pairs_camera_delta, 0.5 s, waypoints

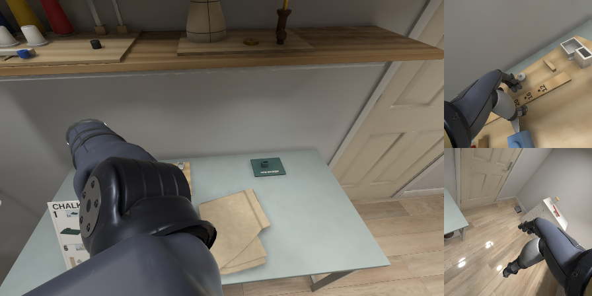R 568 195 -13, 0 71 70, 84 -38 38, 96, tips 15 -12 123, 21 106 124, 4 106 125, -13 107 122, -28 104 102. L -396 148 950, 10 70 71, 15 69 -71, 41, tips 15 -19 124, 24 -75 125, 6 -75 125, -10 -40 66, -21 -39 60. Base. Head 57 45. Camera 1561, 0 -71 -70

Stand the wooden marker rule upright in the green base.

R: position x=+1 y=+1 z=+0 | L: position x=+0 y=+10 z=+8 rotation rx=+0.5 ry=+0.3 rz=+0.4 grip=-1 thumb thumb_x=+0 thumb_y=+1 thumb_z=+0 index index_x=+0 index_y=-1 index_z=+0 middle middle_x=+0 middle_y=-1 middle_z=+0 ring ring_x=+0 ring_y=+0 ring_z=+0 little little_x=+1 little_y=+0 little_z=+0 | base forward=+0 left=+0 turn_left=+0.0 | head pan=-0.1 tilt=+0.0
